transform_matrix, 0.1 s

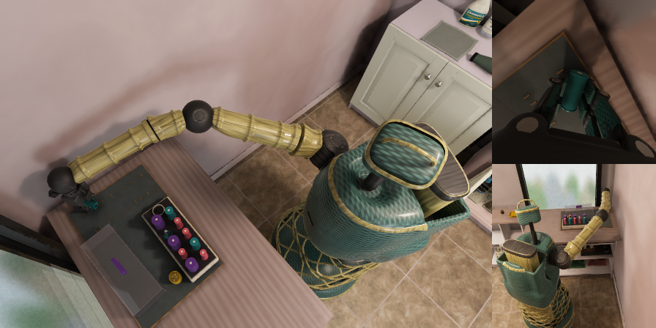R 1025 -270 52, 7 -4 -100, -41 -91 1, 28. Base. Camera 571 294 1212, -14 -45 -88, -97 25 3
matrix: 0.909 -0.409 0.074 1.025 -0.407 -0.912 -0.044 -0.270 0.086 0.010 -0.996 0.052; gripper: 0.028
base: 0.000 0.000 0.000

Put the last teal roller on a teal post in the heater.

matrix: 0.905 -0.380 0.191 1.005 -0.367 -0.925 -0.098 -0.257 0.214 0.019 -0.977 0.085; gripper: 0.020
